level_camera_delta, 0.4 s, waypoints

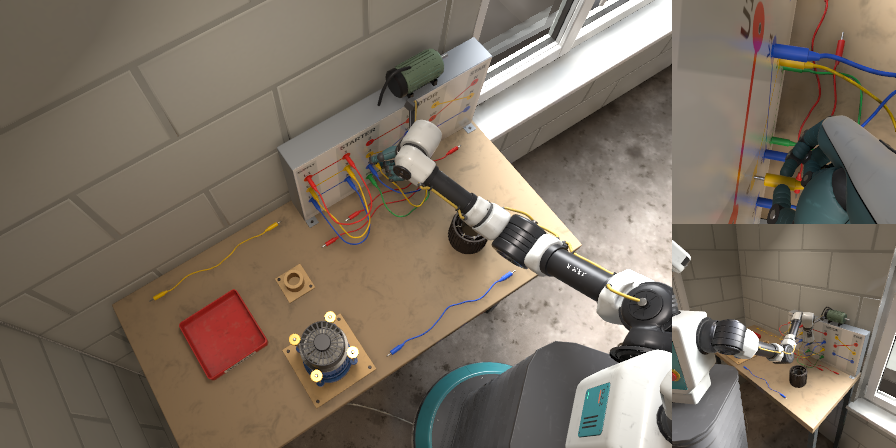R 38 1260 697, -83 56 6, 56 81 18, 1, tips 17 34 107, 19 56 108, 7 45 63, -10 44 56, -22 42 51. Base. Camera 1418, -4 92 39, 100 5 0

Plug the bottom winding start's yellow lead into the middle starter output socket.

R501500501500500500499t501506497i501495497m500500500r500500500l500499501 B500501500
